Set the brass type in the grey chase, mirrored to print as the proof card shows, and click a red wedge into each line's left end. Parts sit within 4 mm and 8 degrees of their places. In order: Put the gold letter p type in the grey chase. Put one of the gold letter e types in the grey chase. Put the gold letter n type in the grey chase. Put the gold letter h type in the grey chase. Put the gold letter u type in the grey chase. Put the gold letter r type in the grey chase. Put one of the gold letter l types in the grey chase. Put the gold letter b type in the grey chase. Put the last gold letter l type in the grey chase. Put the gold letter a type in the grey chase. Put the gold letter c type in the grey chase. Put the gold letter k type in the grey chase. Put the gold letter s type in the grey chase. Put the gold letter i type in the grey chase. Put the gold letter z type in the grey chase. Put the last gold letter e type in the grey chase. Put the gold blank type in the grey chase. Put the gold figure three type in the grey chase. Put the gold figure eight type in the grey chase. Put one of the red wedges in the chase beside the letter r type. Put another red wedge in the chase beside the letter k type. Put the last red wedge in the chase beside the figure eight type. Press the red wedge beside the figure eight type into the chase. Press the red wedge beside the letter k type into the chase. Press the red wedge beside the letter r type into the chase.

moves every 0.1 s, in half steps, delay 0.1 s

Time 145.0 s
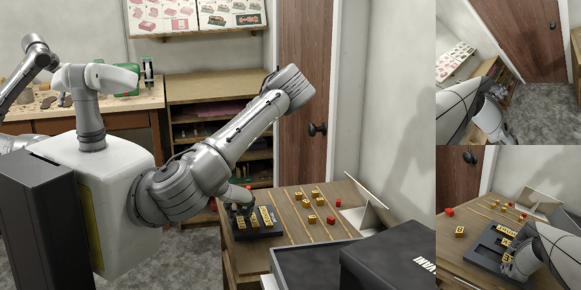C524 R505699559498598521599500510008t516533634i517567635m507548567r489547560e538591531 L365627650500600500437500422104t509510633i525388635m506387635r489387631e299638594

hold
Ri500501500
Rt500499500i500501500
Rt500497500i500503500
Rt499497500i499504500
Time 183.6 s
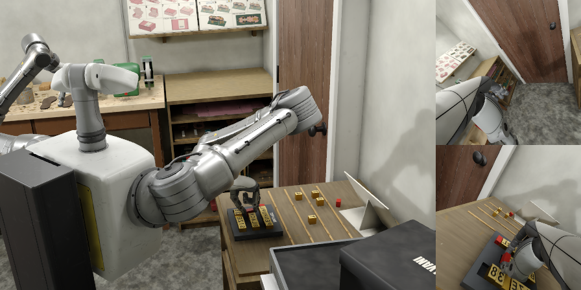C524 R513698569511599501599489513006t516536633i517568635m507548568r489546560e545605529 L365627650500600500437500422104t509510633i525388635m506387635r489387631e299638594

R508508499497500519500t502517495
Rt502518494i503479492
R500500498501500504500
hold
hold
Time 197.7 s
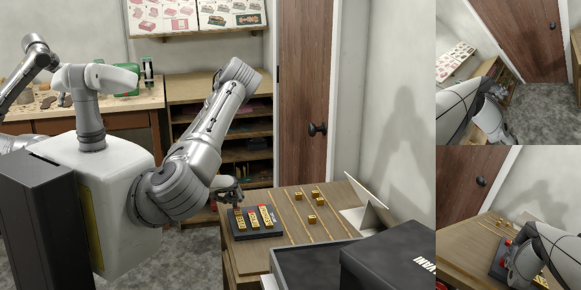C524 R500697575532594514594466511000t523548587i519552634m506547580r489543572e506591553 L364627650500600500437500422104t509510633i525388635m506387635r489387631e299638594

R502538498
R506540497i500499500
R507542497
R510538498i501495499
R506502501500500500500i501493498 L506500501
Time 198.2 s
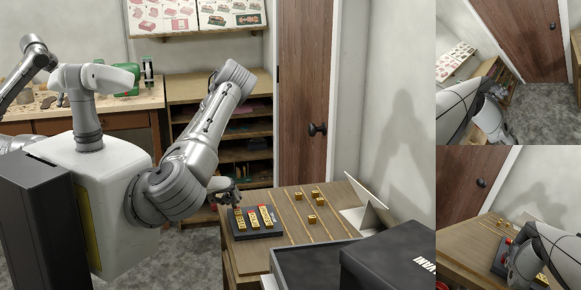C524 R499698575534593515593464510000t523548587i518556636m506547580r489543572e505592554 L364627650500600500437500422104t509510633i525388635m506387635r489387631e299638594

Ri501493498
Ri501492497
hold
hold
R500504498
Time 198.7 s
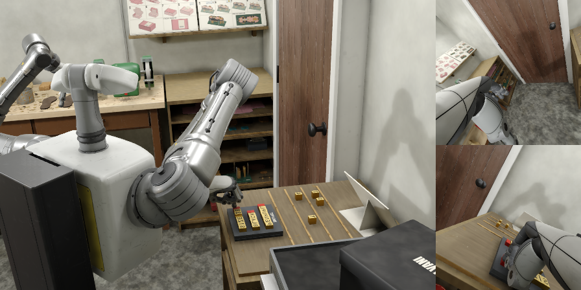C524 R500697576535593515593464510000t523548587i518553635m506547580r489543572e505592554 L365627650500600500437500422104t509510633i525388635m506387635r489387631e299638594

R504490497497500507500i501496499 L502498498
R511476494496500509500
R520478488
R527490481500500502500i499502501
R538498474
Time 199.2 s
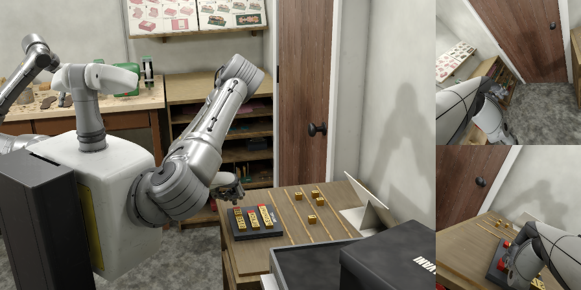C524 R503694575531594513594468511000t523548587i519549634m506547580r489543572e510587549 L365627650500600500437500422104t509510633i525388635m506387635r489387631e299638594

R545500469
R540500474
R527500483
R512508490
R503518495
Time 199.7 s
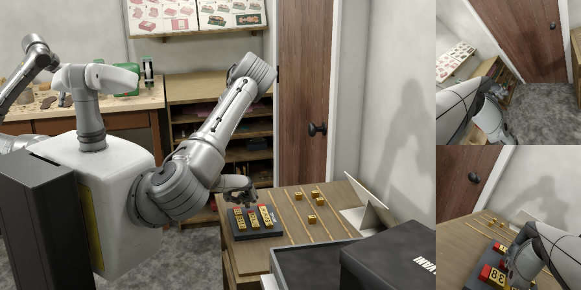C524 R512694569530594513594468511000t523548587i519550634m506547580r489543572e517586545 L365627650500600500437500422104t509510633i525388635m506387635r489387631e299638594

R498524498
R497526496
R497530496i500502501
R499538496
R501544496
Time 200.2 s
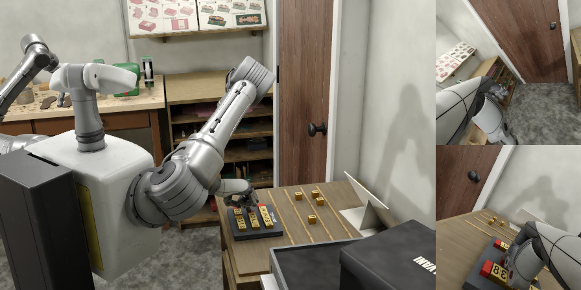C524 R511697569532594514594466510000t523548587i518554635m506547580r489543572e515590548 L364627650500600500437500422104t509510633i525388635m506387635r489387631e299638594

R504548497i500497499
R506502501500500500500
R508502500i501494498
hold
Ri501496499 L497496494
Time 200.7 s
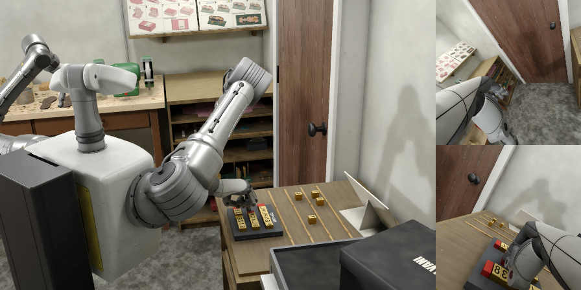C524 R512697569534593514593465510000t523548587i519552634m506547580r489543572e514590548 L365627651500600500437500422104t509510633i525388635m506387635r489387631e299638594

Ri500497499
R500504498
R503492495499500504500i500497499
R507478495497500507500i501496499
R515478503i500499500
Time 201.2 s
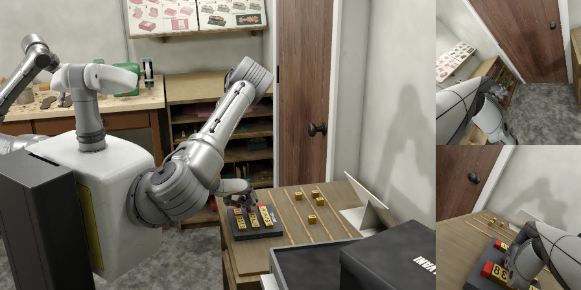C524 R512696569532594514594467510000t523548587i519550634m506547580r489543572e516587546 L365627651500600500437500422104t509510633i525388635m506387635r489387631e299638594

R519488515i500501500
R528496529
R536500538i500502501
R535500532i500500501
R524500520
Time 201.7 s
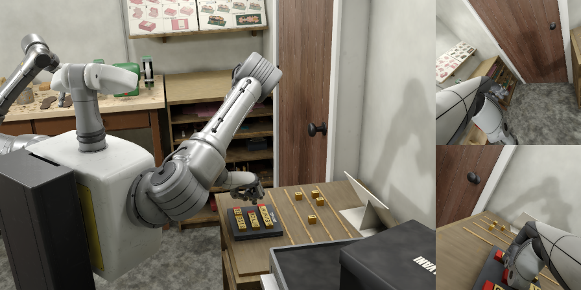C524 R519694576531594513594468511000t523548587i519552634m506547580r489543572e521586543 L365627650500600500437500422104t509510633i525388635m506387635r489387631e299638594

R510508508i499500500
R502518500i500501500
R500522498
R497524496i500501500
R495530497i500499500
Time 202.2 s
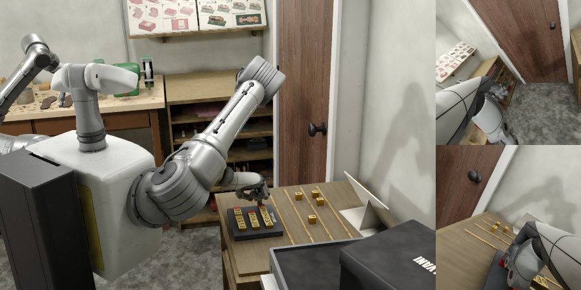C524 R521697578531594513594467510000t523548587i519552634m506547580r489543572e521589544 L364627650500600500437500422104t509510633i525388635m506387635r489387631e299638594

R497538496
R502544498i501495498
R504548497i501495499
R506548497
R507504503500500500500i501492498 L509500502
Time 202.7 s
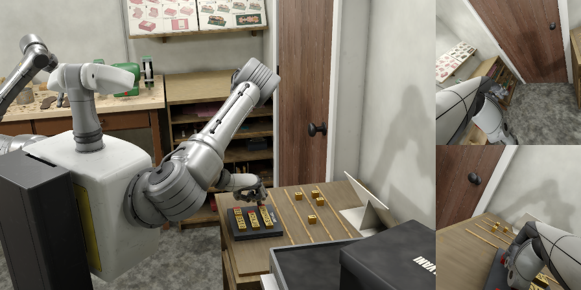C524 R519697578534593515593464510000t523548587i518558636m506547580r489543572e519591546 L364627649500600500437500422104t509510633i525388635m506387635r489387631e299638594

Ri501491497
Ri501493498
Ri500498499
Ri500498499
R499500496499500504500i500498499
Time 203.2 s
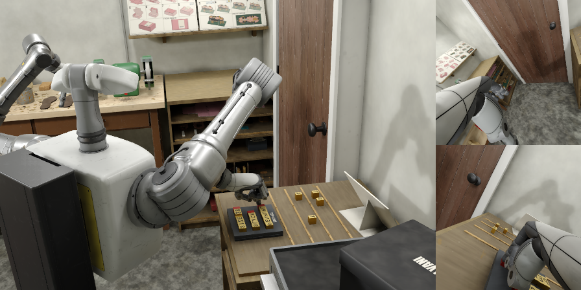C524 R520697579534593515593464510000t522548587i519551634m506547580r489543572e519590546 L365627650500600500437500422104t509510633i525388635m506387635r489387631e299639594

R503484493497498507500i500499500
R502472487497498507500i500499500
R489466472
R469466453i500502501
R451460436
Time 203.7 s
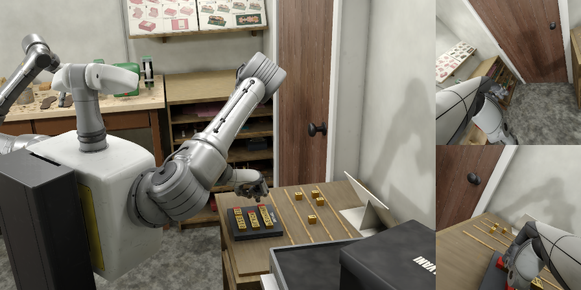C524 R517691573531594514594468511000t522548587i519549634m506547580r489543572e520583541 L365627650500600500437500422104t509510633i525388635m506387635r489387631e299639594

R445458427i500502501
R458466439
R474478460
R488490482
hold
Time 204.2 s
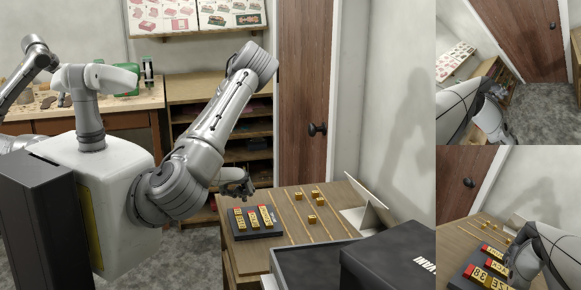C524 R508683561531594514594468511000t523548587i519551634m506547580r489543572e516578540 L365627650500600500437500422104t509510633i525388635m506387635r489387631e299638594

hold
hold
Ri499502500
Rt499500512i499513503m500500507r500500502
Rt495488536i500534505m499507528r499500519
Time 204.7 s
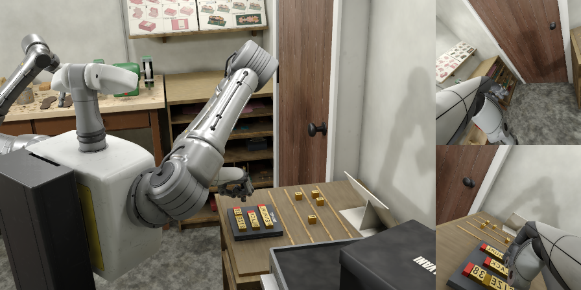C524 R508684561531594513594468511000t522548593i518559636m506547584r489543573e516578540 L365627650500600500437500422104t509510633i525388635m506387635r489387631e299639594

Rt489461546i501550502m499535549r498517546
Rt488448534i505545498m500558546r498551556
Rt492455512i507529495m501556525r500567538
Rt496475499i503512497m501528506r501547514
Ri503505499m501514500r502525499
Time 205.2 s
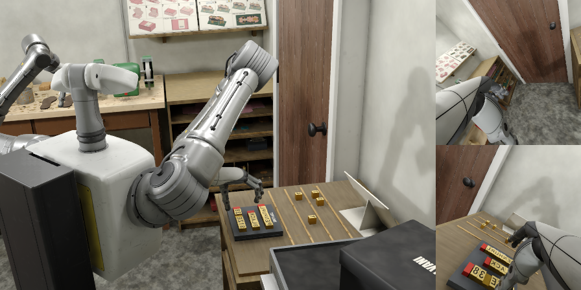C524 R508684561531594513594468511100t509492634i523609636m506607636r488606632e516578540 L365627650500600500437500422104t509510633i525388635m506387635r489387631e299639594

Ri501504499r501510499
R499492494r500506499
R492474489
R485456485
R480440481e488448470
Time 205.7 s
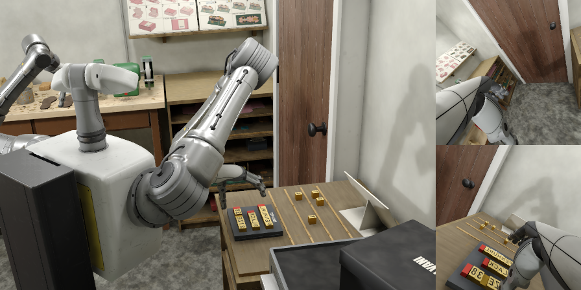C524 R506679559531594513594468511104t509490633i525612635m507613636r489613631e516573538 L365627650500600500437500422104t509510633i525388635m506387635r489387631e299639594

R478434482e487444464
R481442483e492454467
R488460488e496468476
R497480493
hold
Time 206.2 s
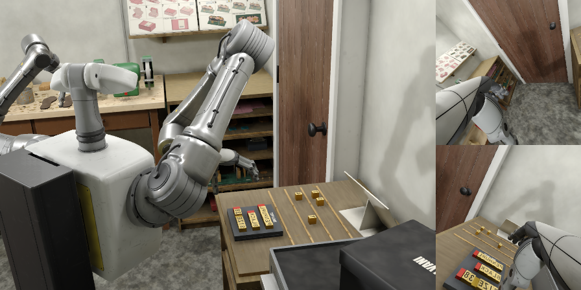C524 R502666556531594513594468511104t509490633i525612635m507613636r489613631e513563530 L365627650500600500437500422104t509510633i525388635m506387635r489387631e299638594

hold
hold
hold
hold
hold
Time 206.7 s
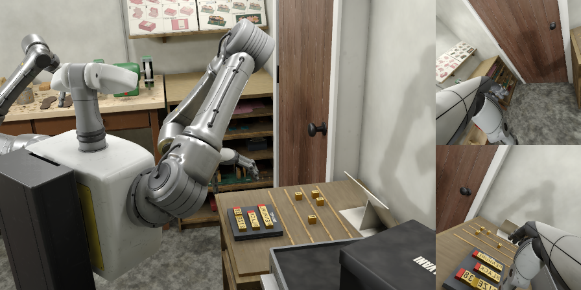C524 R502666556531594513594468511104t509490633i525612635m507613636r489613631e513563530 L365627650500600500437500422104t509510633i525388635m506387635r489387631e299638594

hold
hold
hold
hold
hold
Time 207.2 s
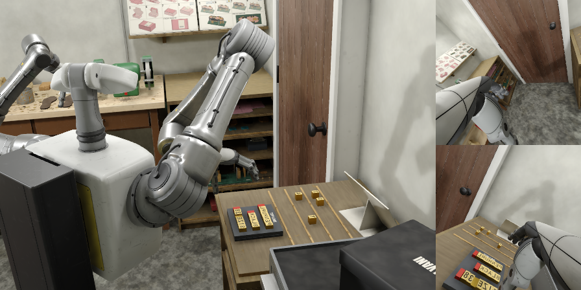C524 R502666556531594513594468511104t509490633i525612635m507613636r489613631e513563530 L365627650500600500437500422104t509510633i525388635m506387635r489387631e299638594

done
